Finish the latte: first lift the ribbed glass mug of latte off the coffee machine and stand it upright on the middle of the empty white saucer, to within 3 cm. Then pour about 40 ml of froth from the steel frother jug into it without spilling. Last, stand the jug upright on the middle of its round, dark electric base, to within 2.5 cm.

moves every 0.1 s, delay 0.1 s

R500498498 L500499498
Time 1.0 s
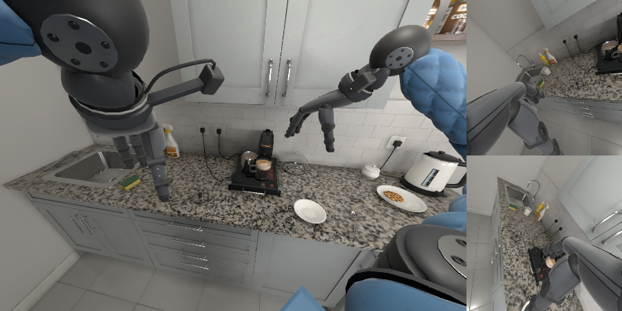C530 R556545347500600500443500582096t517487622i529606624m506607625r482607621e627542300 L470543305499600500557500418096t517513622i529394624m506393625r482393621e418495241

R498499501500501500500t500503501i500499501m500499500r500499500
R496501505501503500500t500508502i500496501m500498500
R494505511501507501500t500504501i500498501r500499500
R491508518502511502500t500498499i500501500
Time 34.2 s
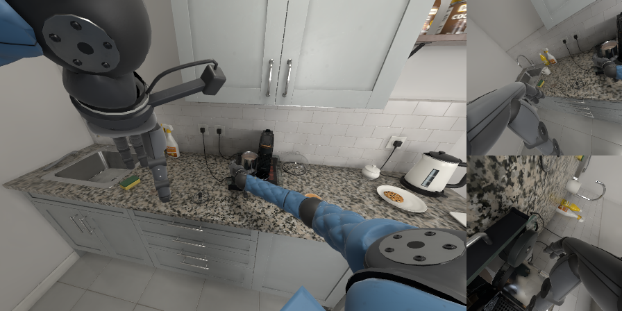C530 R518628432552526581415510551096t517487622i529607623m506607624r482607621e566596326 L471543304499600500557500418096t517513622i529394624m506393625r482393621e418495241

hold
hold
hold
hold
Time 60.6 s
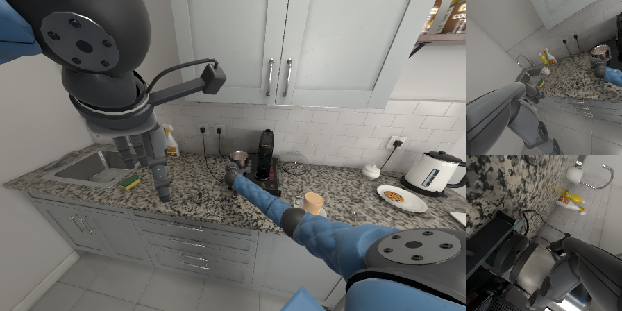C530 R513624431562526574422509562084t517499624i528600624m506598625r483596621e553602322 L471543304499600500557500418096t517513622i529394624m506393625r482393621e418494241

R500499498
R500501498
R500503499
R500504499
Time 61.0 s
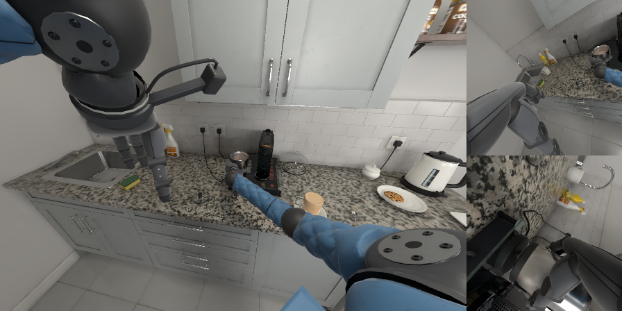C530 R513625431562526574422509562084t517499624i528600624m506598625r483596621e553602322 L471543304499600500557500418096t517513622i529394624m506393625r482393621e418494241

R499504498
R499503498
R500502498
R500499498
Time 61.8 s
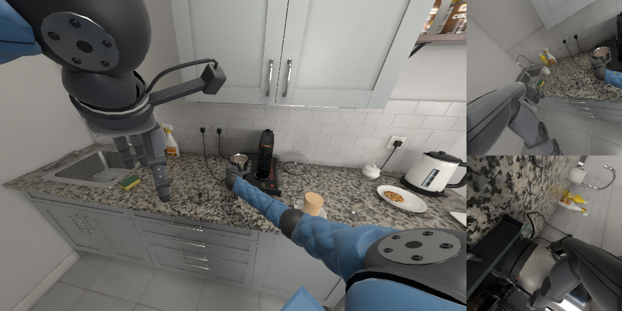C530 R513629431562526574422509562084t517499624i528600624m506598625r483596621e551602321 L471543304499600500557500418096t517513622i529394624m506393625r482393621e418494241

Rt500511501i499493501m500496500r500498500
Rt500499500i500501500m500501500r500501500
R500497498i500501500m500501500r500501500
Rt500499500i500501500m500502500r500502500
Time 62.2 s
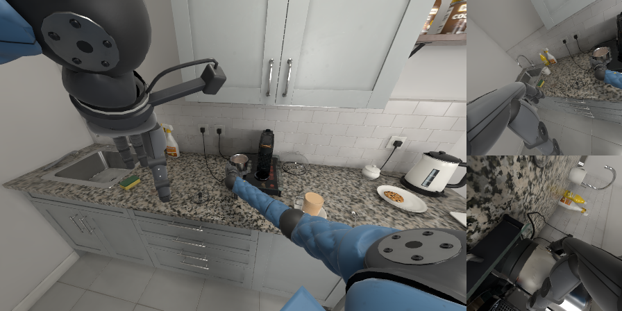C530 R513629431562526574422509562087t517497624i529601624m506599625r483597621e551602321 L471543304499600500557500418096t517513622i529394624m506393625r482393621e418494241

Rt500499500i500501500m500502500r500503500
Rt500496499i500501500m500505500r499507500
Rt500493498i500502500m500506500
Rt500493498i500502500r499506500
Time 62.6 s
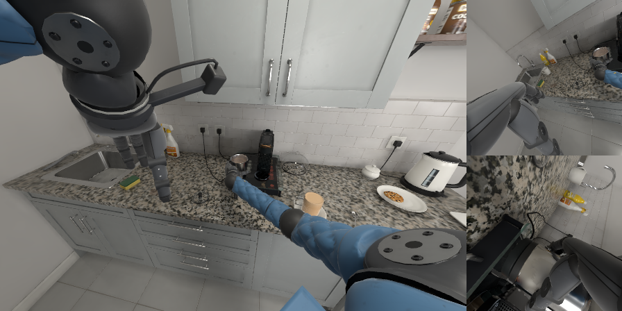C530 R513629431561526574422509562094t517493624i529604623m506602625r483601621e551602322 L471543304499600500557500418096t517513622i529394624m506393625r482393621e418495241

Rt500496499i500502500
hold
Ri500499500
hold
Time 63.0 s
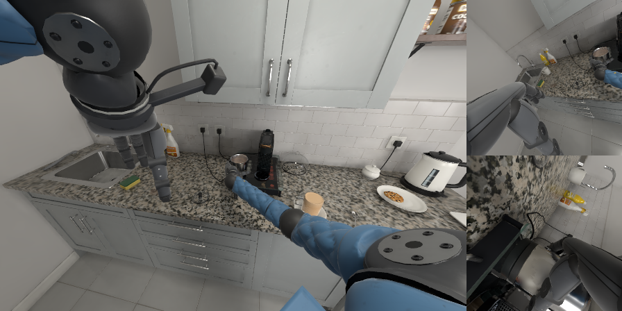C530 R513629431561527574422509562096t517487622i529608623m506607625r482607621e551602322 L471543304500600500557500418096t517513622i529394624m506393625r482393621e418495241

Ri500499500
hold
R502498498
hold
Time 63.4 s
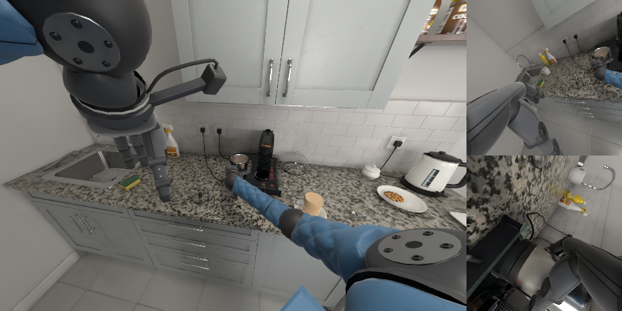C530 R513628431561527574422509562096t517487622i529605624m506607625r482607621e551602321 L471543304500600500557500418096t517513622i529394624m506393625r482393621e419494241

R500498496
R498497494
R495495490
R492493486
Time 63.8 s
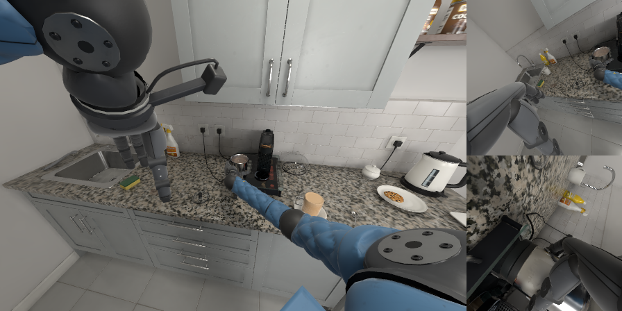C530 R512628430561527574422509562096t517487622i529605624m506607625r482607621e551603321 L471543304499600500557500418096t517513622i529394624m506393625r482393621e419494241

R487491482
R483489479i500504499
R479486475i500504499
R477484472
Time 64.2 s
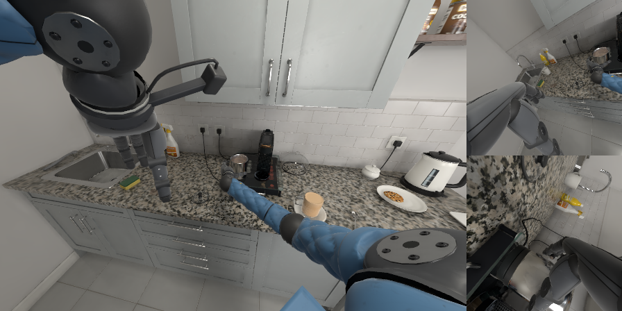C530 R507625424561527574422509562096t517487622i529603624m506607625r482607621e551605319 L471543304499600500557500418096t517513622i529394624m506393625r482393621e418495241

R478484473
R481485476
R487487483501501499500
R491492489
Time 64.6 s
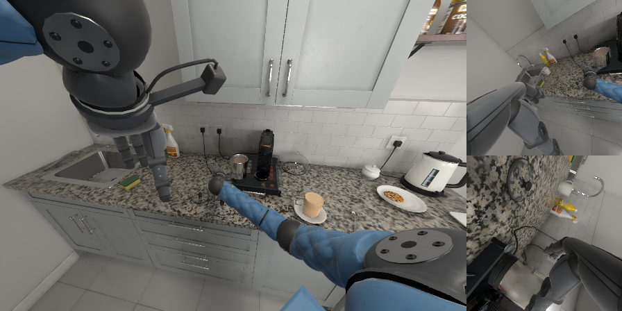C530 R498619413561527574422509561096t517487622i529605624m506607625r482607621e548608316 L471543304500600500557500418096t517513622i529394624m506393625r482393621e418495241

R496495494
hold
hold
hold
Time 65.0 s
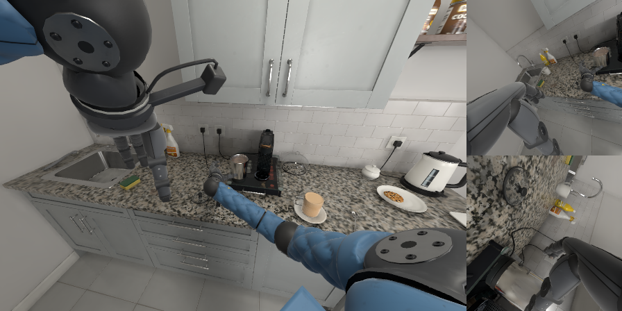C530 R496617410562526574422509562096t517487622i529605624m506607625r482607621e547608315 L471543304500600500557500418096t517513622i529394624m506393625r482393621e419495241

hold
hold
R500499499
hold
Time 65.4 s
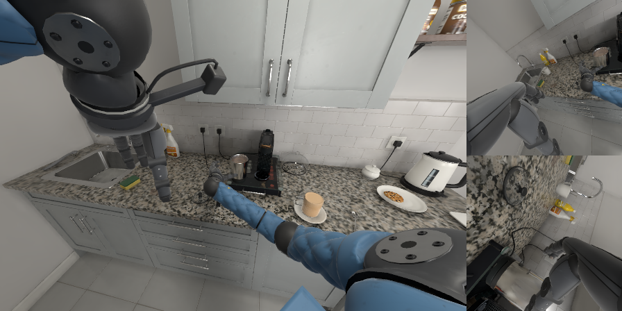C530 R496617410562526574422509562096t517487622i529605624m506607625r482607621e547608315 L471543304500600500557500418096t517513622i529394624m506393625r482393621e418495241

hold
hold
hold
hold
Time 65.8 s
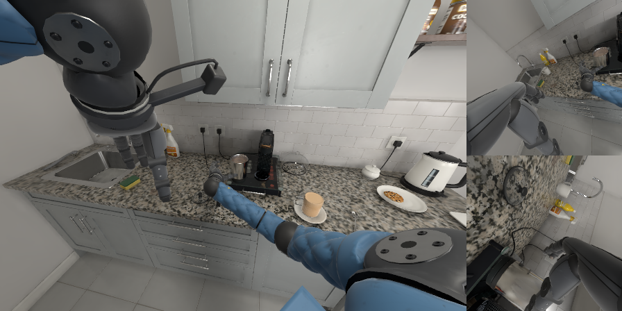C530 R496617410562526574422509562096t517487622i529605624m506607625r482607621e547608315 L471543304500600500557500418096t517513622i529394624m506393625r482393621e418495241

hold
hold
hold
hold
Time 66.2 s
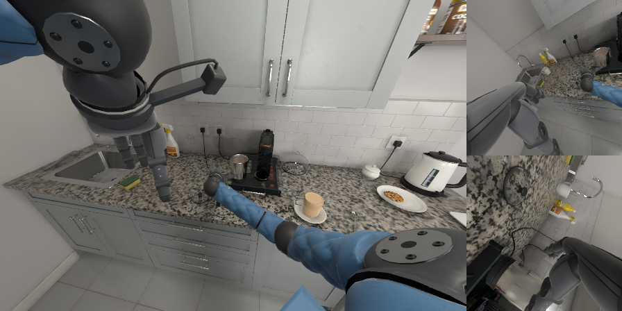C530 R496617410562526574422509562096t517487622i529605624m506607625r482607621e547608315 L471543304499600500557500418096t517513622i529394624m506393625r482393621e418495241

hold
hold
hold
hold
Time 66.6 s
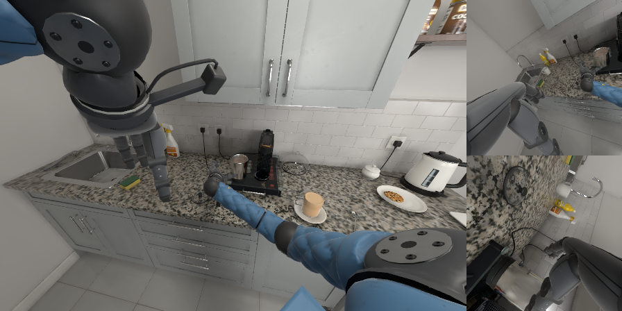C530 R496617410562526574422509562096t517487622i529605624m506607625r482607621e547608315 L471543304500600500557500418096t517513622i529394624m506393625r482393621e418495241

hold
hold
hold
hold
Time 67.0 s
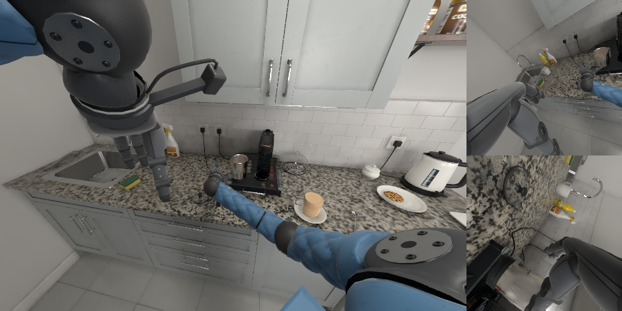C530 R496617410562526574422509562096t517487622i529605624m506607625r482607621e547608315 L471543304500600500557500418096t517513622i529394624m506393625r482393621e418495241

done
